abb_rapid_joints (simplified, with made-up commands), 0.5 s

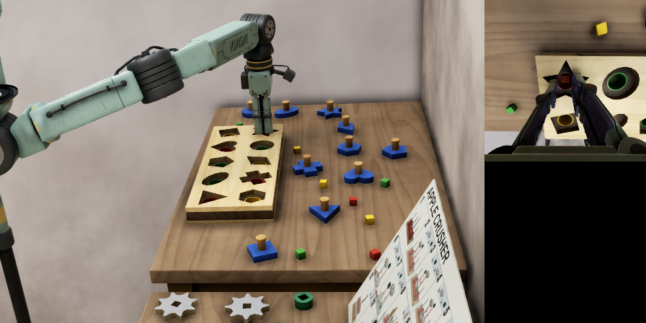R joints -8 109 -101 62 -68 89 65, 725 407 58, 0 0 -100, 6 -100 0, 22. Torso joints 591. Base. Camera 999 -1342 751, -17 90 -41, 98 15 -8
MoveAbsJ [-8.3,108.5,-101.2,61.9,-68.4,89.1,64.8], v10, fine, tool0;
g_MoveTo 22.2;
Set_torso [591.3];
Set_base [0.0,0.0,0.0];

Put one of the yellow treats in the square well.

MoveAbsJ [-8.6,108.2,-100.5,52.0,-69.2,93.1,46.9], v150, fine, tool0;
g_MoveTo 27.4;
